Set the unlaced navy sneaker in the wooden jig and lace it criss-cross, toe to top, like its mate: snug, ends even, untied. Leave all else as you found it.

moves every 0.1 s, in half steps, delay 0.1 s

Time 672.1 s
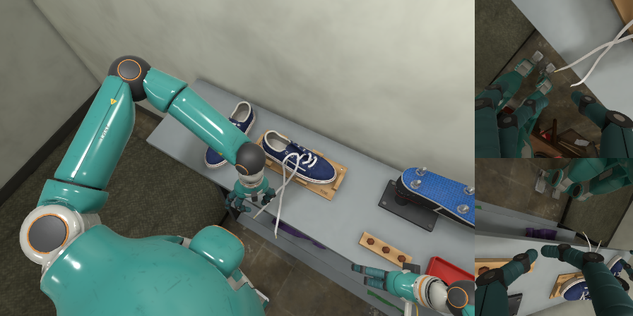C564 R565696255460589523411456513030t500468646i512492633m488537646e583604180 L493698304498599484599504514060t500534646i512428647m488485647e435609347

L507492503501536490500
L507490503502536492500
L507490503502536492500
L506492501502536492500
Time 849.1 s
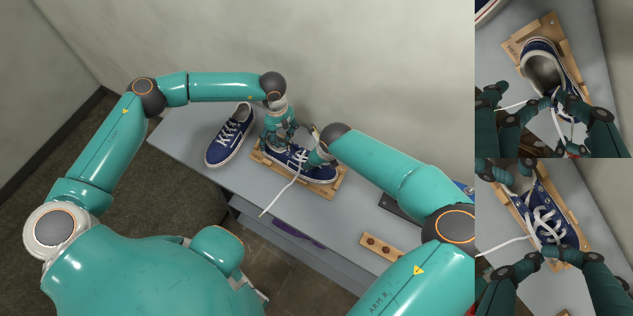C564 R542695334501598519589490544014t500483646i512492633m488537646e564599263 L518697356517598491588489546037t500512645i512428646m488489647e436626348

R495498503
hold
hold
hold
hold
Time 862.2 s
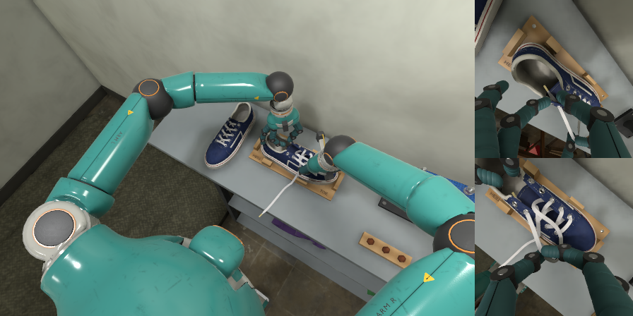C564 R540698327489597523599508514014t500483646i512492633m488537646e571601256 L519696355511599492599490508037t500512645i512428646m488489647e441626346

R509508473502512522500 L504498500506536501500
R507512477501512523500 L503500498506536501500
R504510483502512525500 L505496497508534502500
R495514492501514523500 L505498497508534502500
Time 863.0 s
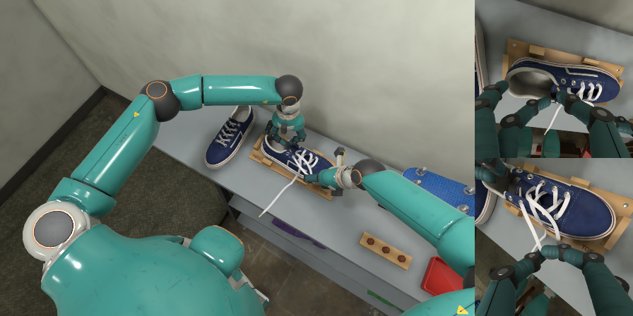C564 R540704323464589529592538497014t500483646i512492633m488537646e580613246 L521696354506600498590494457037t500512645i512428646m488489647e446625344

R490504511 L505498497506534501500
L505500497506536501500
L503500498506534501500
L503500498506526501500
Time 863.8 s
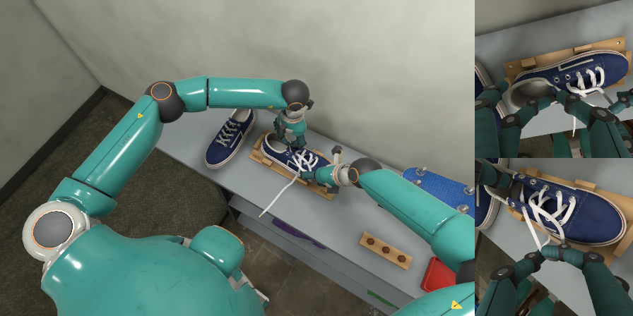C564 R538704324463588530592540496014t500483646i512492633m488537646e580614247 L523696354503600503567500426037t500512645i512428646m488489647e448625343

hold
hold
hold
L502502499502498503500
L503504498508498509500
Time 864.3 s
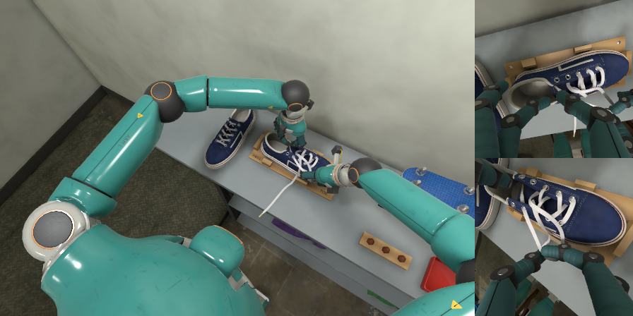C564 R538704324463588530592540496014t500483646i512492633m488537646e580614247 L523696354502600504568501427037t500512645i512428646m488489647e449625342

L508510495514498515500
L510514494516496518500
L508516495514496517500
L505514497510498512500
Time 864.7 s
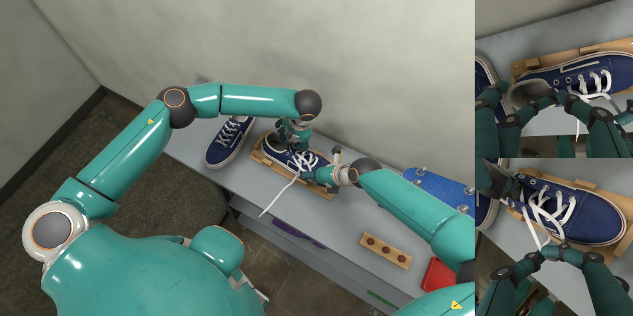C564 R538704324463588530592540496014t500483646i512492633m488537646e580614247 L524698353490599514568517429037t500512645i512428646m488489647e457625337

L501512497
L500510500
hold
L500502500
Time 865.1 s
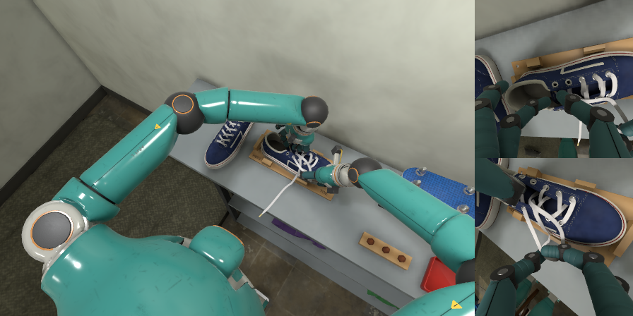C564 R538704324463588530592540496014t500483646i512492633m488537646e580614247 L524700353488598516568520430037t500512645i512428646m488489647e459626335

hold
hold
hold
Lt500501500
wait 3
L501502497
L501504497
L501506497
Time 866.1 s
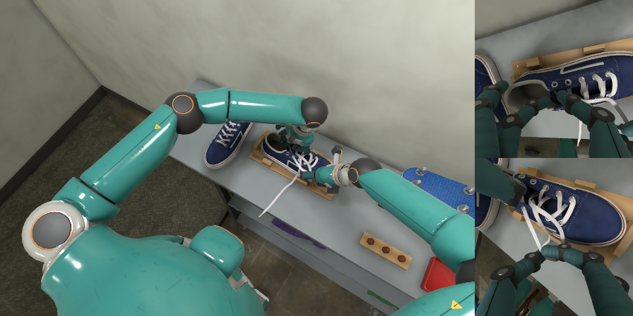C564 R538704324463588530592540496014t500483646i512492633m488537646e580614247 L524701352488598516568520430038t500513645i512428646m488489647e459626335

L502508499
L502510499
L500510500t500499500
hold
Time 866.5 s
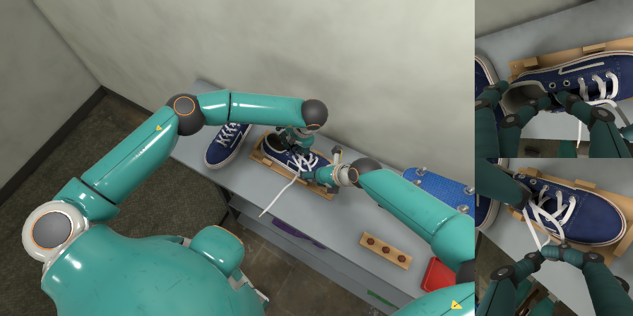C564 R538704324463588530592540496014t500483646i512492633m488537646e580614247 L524703352488598516568520430037t500513645i512428646m488489647e460627335

L500504500
hold
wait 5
L500502500
L500504500
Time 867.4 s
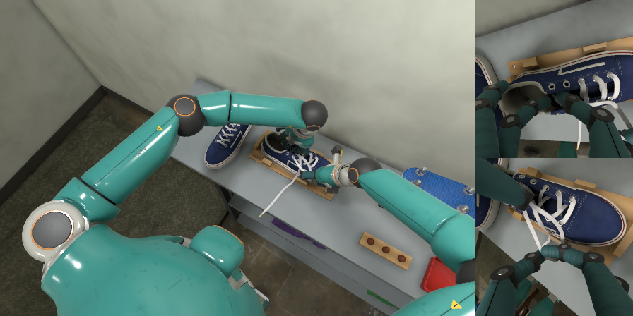C564 R538704324463588530592540496014t500483646i512492633m488537646e580614247 L524703352488598516568520430037t500512645i512428646m488489647e460628335

L500508500
L500508500
L499508498
L499506498
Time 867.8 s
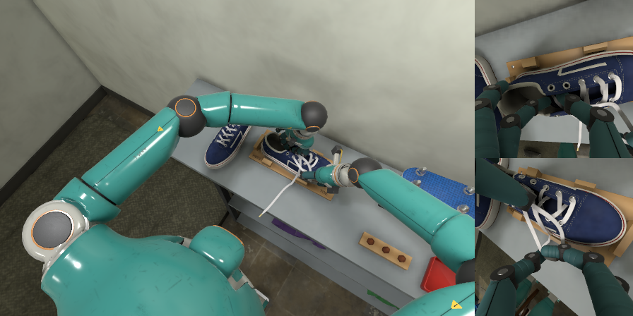C564 R538704324463588530592540496014t500483646i512492633m488537646e580614247 L524705352488598516568520430037t500512645i512428646m488489647e460628335

L500504500t500501500
hold
Lt500502501
hold
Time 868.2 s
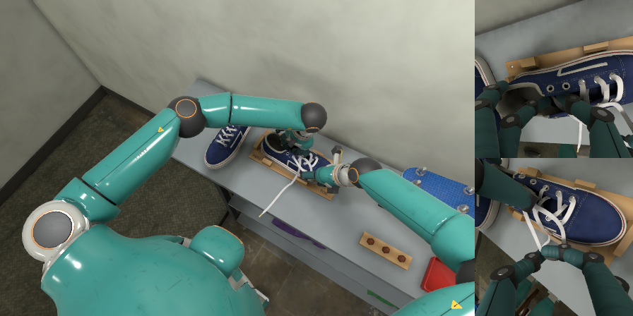C564 R538704324463588530592540496014t500483646i512492633m488537646e580614247 L524705352488598516568520430037t500512645i512428646m488489647e460629334

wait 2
Lt500499500
Lt500498500
Lt500497499
Lt500499499
hold
Lt500501500
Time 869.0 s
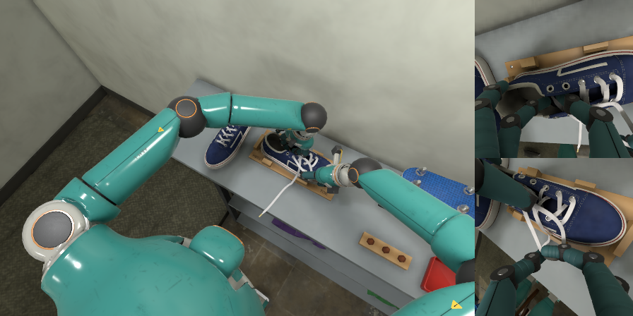C564 R538704324463588530592540496014t500483646i512492633m488537646e580614247 L524705352488598516568520430036t500511645i512428646m488489647e460629334

Lt500496500m500505499
hold
Lt500494499
Lt500497499
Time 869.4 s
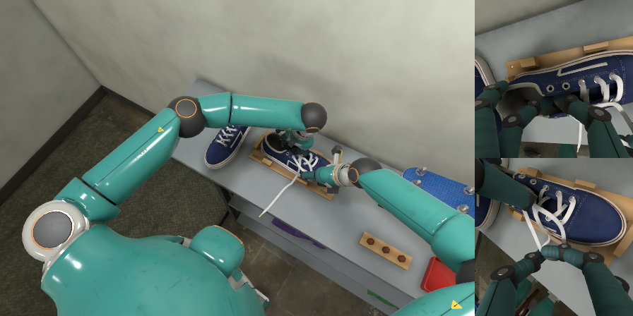C564 R538704324463588530592540496014t500483646i512492633m488537646e580614247 L524705352488598516568520430030t500508645i512428646m488493646e460629334

Lt500499500
Lt500501500
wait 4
R499500503503500493500 L498498501
R499498506506500487500 L495498503
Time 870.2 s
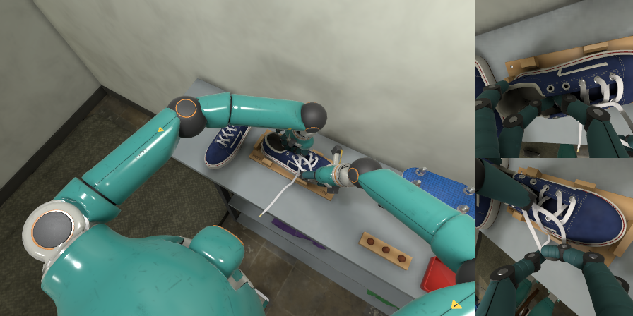C564 R538705325465588531592538496014t500483646i512492633m488537646e579613248 L524705352488598516568520430029t500507644i512428646m488493646e460629335

R495496508510498479500 L492496505
R495494508513496475500e462436536 L490494506
R494492509511496476500e455436538 L490490506
R495494510509496480500e464458530 L490486506
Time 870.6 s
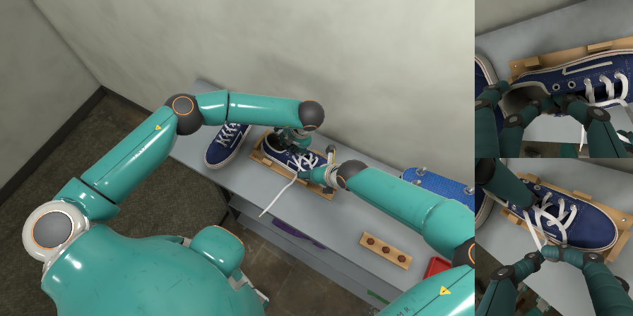C564 R537703327478590538597523501014t500483646i512492633m488537646e572601254 L522704353488598516568520430029t500507645i512428646m488493646e458627336

R495498510504498488500e482486516 L492486505
R496500509501500494500e495502508 L490486504
R495498510 L493482504
R495500510 L493484504
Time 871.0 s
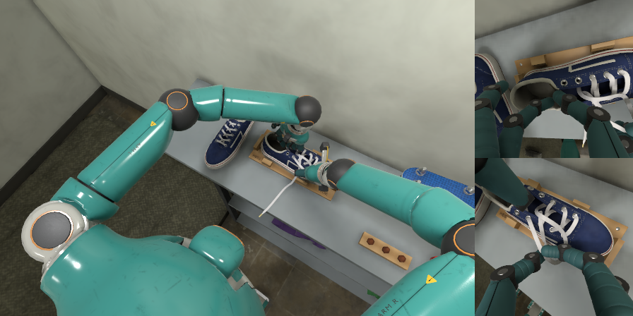C564 R536703329483590539598517502014t500483646i512492633m488537646e570600257 L520700354488598516568520430029t500507645i512428646m488493646e455625338

R495496510 L495486503
R495496510 L498490504
R496498509 L498496501
R499500506 L500498500
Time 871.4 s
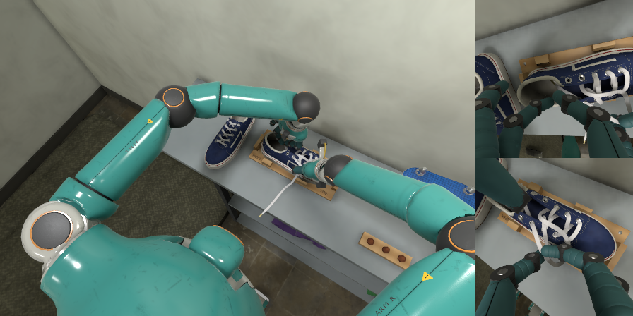C564 R535702331483590539598517502014t500483646i512492633m488537646e569600258 L520698355488598516568520430029t500507645i512428646m488493646e455624338

hold
hold
L500500500
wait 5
Lt500505501m500495501
hold
hold
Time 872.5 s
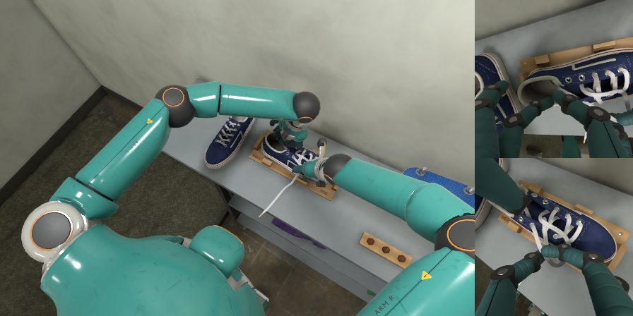C564 R535702331483590540598517502014t500483646i512492633m488537646e569600258 L520698355488598516568520430032t500509645i512428646m488492646e455624338

hold
hold
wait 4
R501502497502498496500 L500498500498502497500
R502502492506496491500e501496497 L503494501494502494500
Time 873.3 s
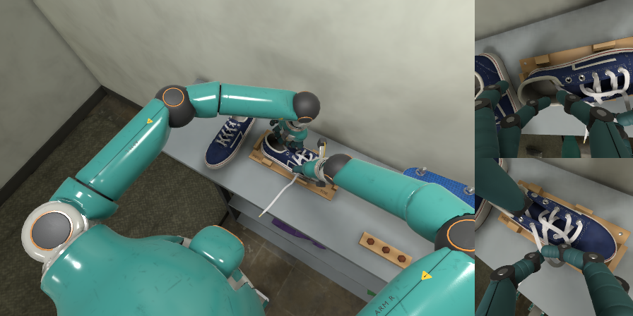C564 R535702331484590540599517502014t500483646i512492633m488537646e569600258 L520698355488598516568519429037t500512646i512428646m488489647e454624339

R502504485508494486500e508502490 L504488500490502492500
R504506481509494480500e516514485 L506486498489504490500
R506506480508494483500e521520482 L504488500489504490500
R505506478507496488500e523522481 L502494499493502493500
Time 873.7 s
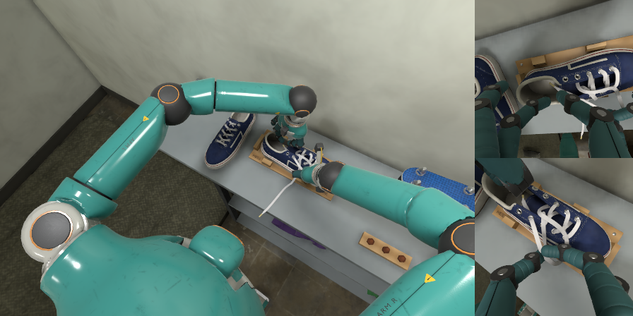C564 R536703328492589544600505507014t500483646i512492633m488537646e572602255 L521696355495599509567510427037t500512646i512428646m488489647e451623341

R503506479505498492500e520520480 L502498499
R502506480e517520482 L502498499499500498500
R500506486e514518484 L502498499
R499510491e512520490
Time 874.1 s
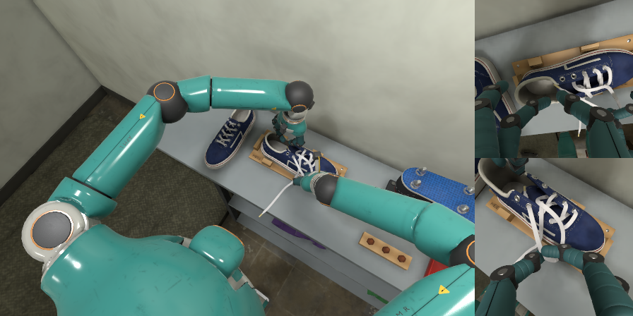C564 R537705324496588547600500508014t500483646i512492633m488537646e576606252 L521695354498600507567507426037t500512646i512428646m488489647e450623341

R498506501e508516495
R498504504e505514497
hold
hold
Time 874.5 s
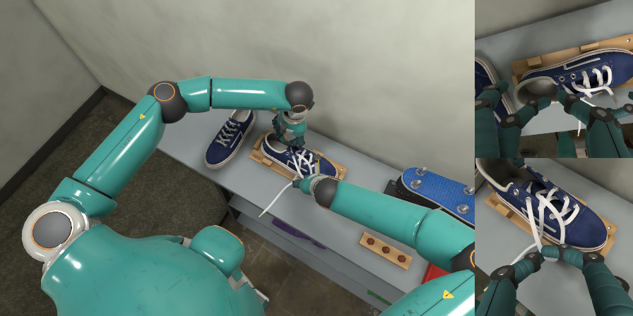C564 R537706324496588546600501508014t500483646i512492633m488537646e577609251 L521695355498600507567507426037t500512646i512428646m488489647e450623341

R500502500
hold
hold
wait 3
Lt500504500m500498500
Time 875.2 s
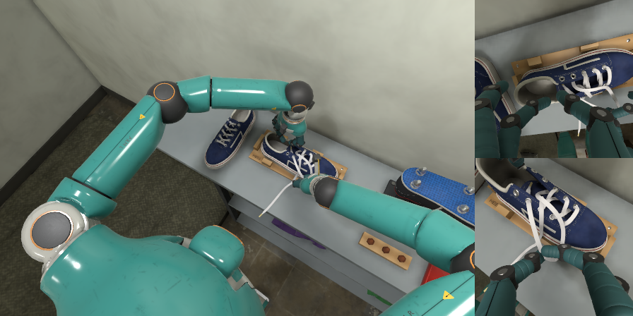C564 R537706324496588546600500508014t500483646i512492633m488537646e577609251 L521695355498600507567507426037t500512646i512428646m488489647e450623341

hold
Lt500503500m500499500
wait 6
L503504498498502501500
L508508495498504504500
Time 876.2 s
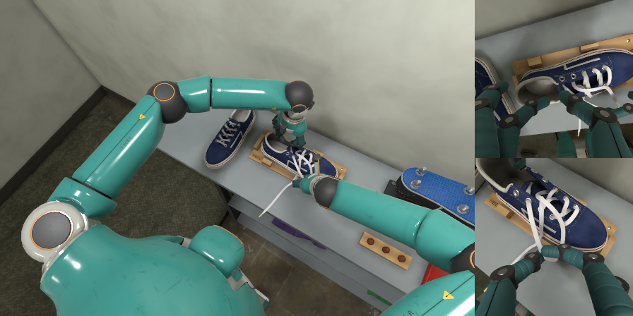C564 R537706324496588546600500508014t500483646i512492633m488537646e577609251 L521695355498600507567507426041t500516646i512428646m488487647e450623341

L515512490498504504500
L519514488498506504500
L513518491498504504500
L506518494499502503500
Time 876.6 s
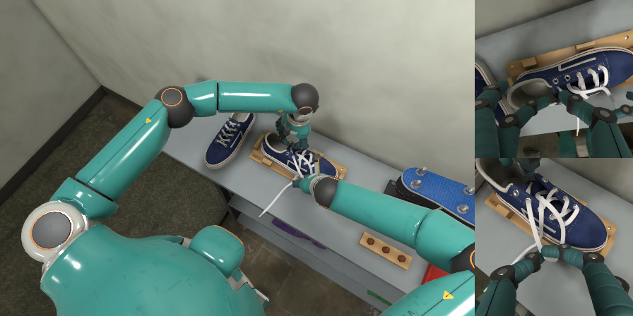C564 R537706324496588546600500508014t500483646i512492633m488537646e577609251 L524698352495600505564507423041t500516646i512428646m488487647e456626337

L503516498
L503514501
L500514500
L500512500
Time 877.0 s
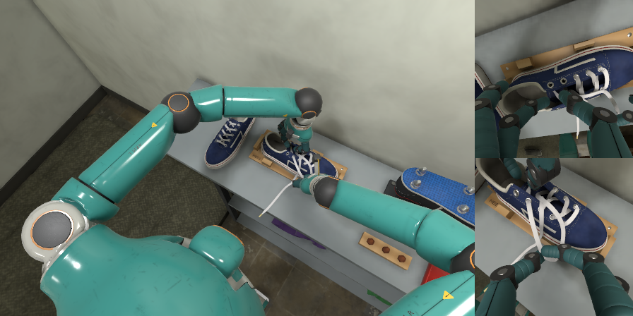C564 R537706324496588546600500508014t500483646i512492633m488537646e577609251 L525701352494600505564507423041t500516646i512428646m488487647e457628337

L500510500
L500508500
hold
hold
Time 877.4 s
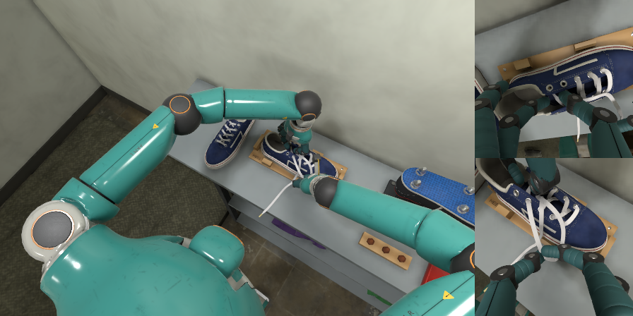C564 R537706324496588546600500508014t500483646i512492633m488537646e577609251 L525703352494600505564507423041t500516646i512428646m488487647e457629336

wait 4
L500502500
L500506500
L500508500
L500510500
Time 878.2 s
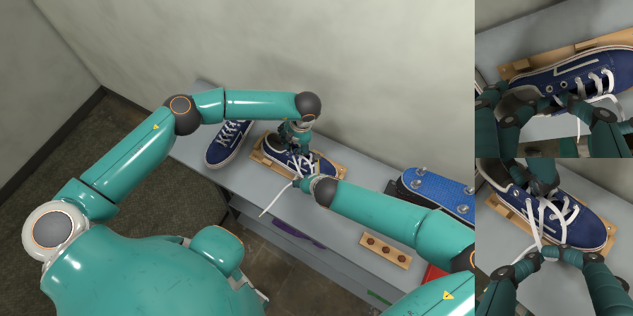C564 R537706324496588546600500508014t500483646i512492633m488537646e577609251 L525704352494600505564507423041t500516646i512428646m488487647e457630336

L500508500
L502506499
L502504499
hold
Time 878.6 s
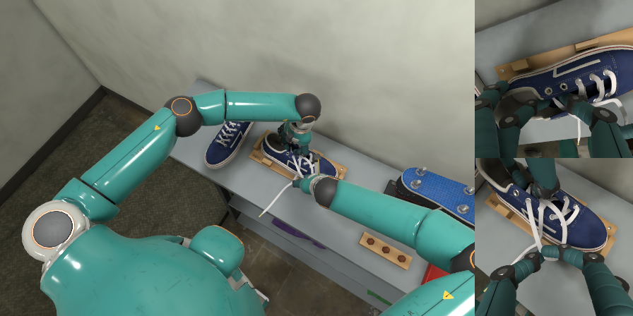C564 R537706324496588547600500508014t500483646i512492633m488537646e577609251 L525706352494600505564507423041t500515645i512428646m488487647e457630336

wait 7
L500502500
hold
hold
hold
Lt500494500m500506499
hold
Lt500494500
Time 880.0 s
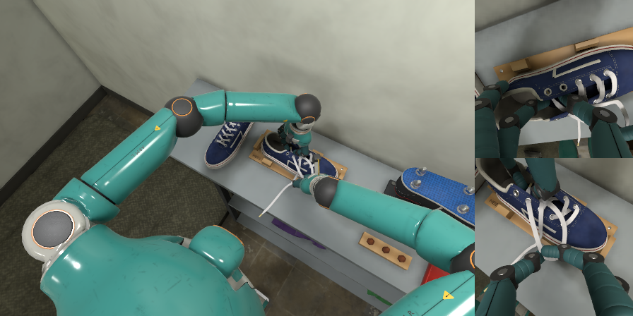C564 R537706324496588546600500508014t500483646i512492633m488537646e577609251 L525706352494600505564507423037t500513646i512428646m488489646e457631336

Lt500493498m500503499
Lt500492498
Lt500495499
Lt500499500
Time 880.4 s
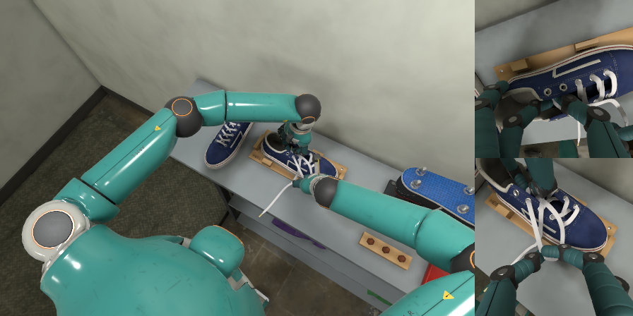C564 R537706324496588547600500508014t500483646i512492633m488537646e577609251 L525706352494600505564507423028t500506644i512428646m488493646e457631336

Lt500502500
Lt500504500
hold
Lt500501500
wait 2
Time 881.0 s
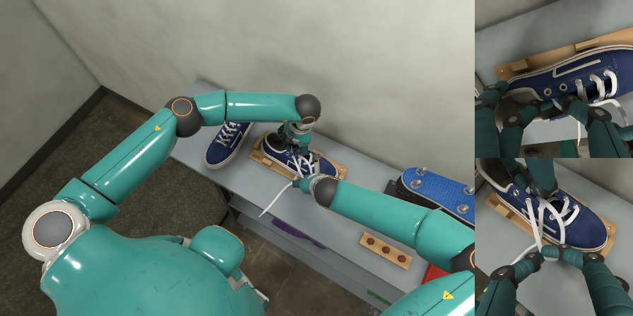C564 R537706324496588546600500508014t500483646i512492633m488537646e577609251 L525706352494600505564507423030t500508645i512428646m488493645e457631336

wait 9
R499500503496500505500 L497498502
R500498504493500512500 L495496503
R501496509492502517500 L492494505
R500496512491502520500 L490494506
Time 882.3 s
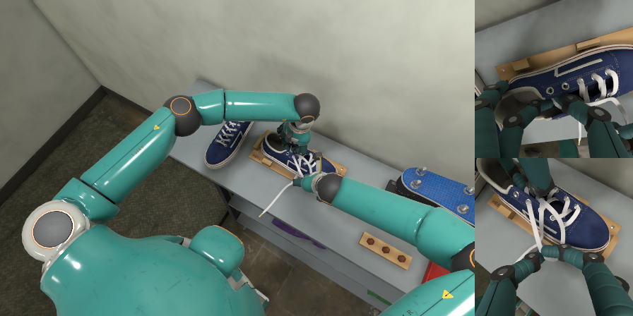C564 R537706324489590543599508507014t500483646i512492633m488537646e576607251 L524705353494600505564507423030t500508645i512428646m488493645e456630337

R497494514492500514500 L490490506
R498492515495500508500 L490486506
R497492514498500504500e494494509 L490484506
R499494513 L490484504
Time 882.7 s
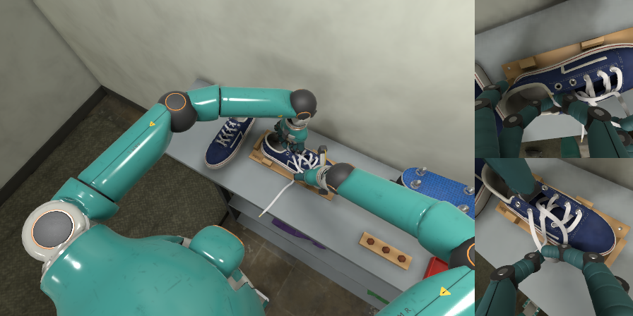C564 R536704327483590539598516507014t500483646i512492633m488537646e575606253 L522703354494600505564507423030t500508645i512428646m488493645e454628339

R497494514 L492484505
R497494514 L492484505
R496496509 L493488504
R497498507 L495490503
